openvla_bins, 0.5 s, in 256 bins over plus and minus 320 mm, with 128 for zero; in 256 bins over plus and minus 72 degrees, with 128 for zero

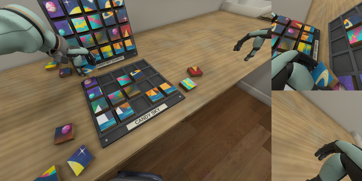R 457 -161 426, 3 61 79, 7 -79 61, 61, tips 12 2 105, 18 76 105, 4 76 105. L -192 -87 403, 2 62 79, -42 72 -56, 45, tips 13 -9 105, 18 -66 105, 3 -66 105. Base. Head 4 32. Camera 334, -3 -61 -79

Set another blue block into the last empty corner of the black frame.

128 128 128 128 128 128 195 128 128 128 128 128 128 128 128 128 180 113 138 127 102 94 95 128 128 128 128 128 128 128 128 128 128 128 128 128 128
